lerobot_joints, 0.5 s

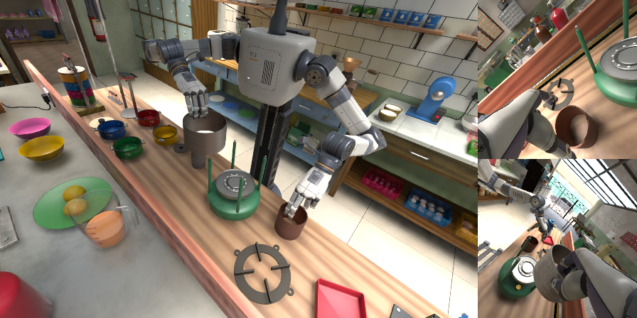R joints 82 41 -72 110 98 -54 -12, 486 -3 332, 5 24 -97, 20 95 24, 0, tips 17 44 122, 20 57 125, 5 52 123, -13 50 121, -27 56 109. L joints -12 51 16 122 50 -74 11, 443 397 145, -1 0 -100, -100 9 1, 96, tips 15 12 123, 24 -105 124, 6 -106 125, -10 -40 66, -21 -39 60. Torso joints 710. Base. Camera 948 474 688, -65 -42 -64, -60 79 9
{"right_j1.pos": 82.1, "right_j2.pos": 40.7, "right_j3.pos": -72.2, "right_j4.pos": 110.2, "right_j5.pos": 98.4, "right_j6.pos": -53.8, "right_j7.pos": -12.0, "right_grip.pos": 0, "right_thumb_x.pos": 17.3, "right_thumb_y.pos": 43.9, "right_thumb_z.pos": 121.8, "right_index_x.pos": 20.2, "right_index_y.pos": 56.5, "right_index_z.pos": 125.4, "right_middle_x.pos": 4.7, "right_middle_y.pos": 51.9, "right_middle_z.pos": 122.5, "right_ring_x.pos": -12.6, "right_ring_y.pos": 50.5, "right_ring_z.pos": 121.3, "right_little_x.pos": -27.1, "right_little_y.pos": 55.6, "right_little_z.pos": 109.0, "left_j1.pos": -12.2, "left_j2.pos": 51.3, "left_j3.pos": 16.4, "left_j4.pos": 122.5, "left_j5.pos": 50.4, "left_j6.pos": -73.7, "left_j7.pos": 11.2, "left_grip.pos": 100, "left_thumb_x.pos": 15.1, "left_thumb_y.pos": 12.3, "left_thumb_z.pos": 123.0, "left_index_x.pos": 23.9, "left_index_y.pos": -105.4, "left_index_z.pos": 124.3, "left_middle_x.pos": 5.9, "left_middle_y.pos": -106.2, "left_middle_z.pos": 125.3, "left_ring_x.pos": -9.7, "left_ring_y.pos": -39.9, "left_ring_z.pos": 65.9, "left_little_x.pos": -21.2, "left_little_y.pos": -38.9, "left_little_z.pos": 59.6, "t1.pos": 710.2, "forward.pos": 0.0, "left.pos": 0.0, "turn_left.pos": 0.0}

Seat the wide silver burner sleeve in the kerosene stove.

{"right_j1.pos": 81.2, "right_j2.pos": 26.5, "right_j3.pos": -73.4, "right_j4.pos": 105.6, "right_j5.pos": 97.2, "right_j6.pos": -53.2, "right_j7.pos": -14.7, "right_grip.pos": 0, "right_thumb_x.pos": 16.3, "right_thumb_y.pos": 75.9, "right_thumb_z.pos": 101.8, "right_index_x.pos": 19.2, "right_index_y.pos": 28.5, "right_index_z.pos": 109.4, "right_middle_x.pos": 4.9, "right_middle_y.pos": 45.5, "right_middle_z.pos": 119.2, "right_ring_x.pos": -11.6, "right_ring_y.pos": 48.5, "right_ring_z.pos": 120.3, "right_little_x.pos": -27.1, "right_little_y.pos": 54.5, "right_little_z.pos": 108.5, "left_j1.pos": -12.0, "left_j2.pos": 50.0, "left_j3.pos": 14.0, "left_j4.pos": 121.0, "left_j5.pos": 48.3, "left_j6.pos": -71.2, "left_j7.pos": 10.2, "left_grip.pos": 100, "left_thumb_x.pos": 15.0, "left_thumb_y.pos": 12.0, "left_thumb_z.pos": 123.1, "left_index_x.pos": 23.5, "left_index_y.pos": -105.5, "left_index_z.pos": 124.3, "left_middle_x.pos": 5.5, "left_middle_y.pos": -106.2, "left_middle_z.pos": 125.3, "left_ring_x.pos": -9.8, "left_ring_y.pos": -40.2, "left_ring_z.pos": 66.0, "left_little_x.pos": -20.6, "left_little_y.pos": -39.3, "left_little_z.pos": 60.0, "t1.pos": 710.3, "forward.pos": 0.0, "left.pos": 0.1, "turn_left.pos": 0.0}
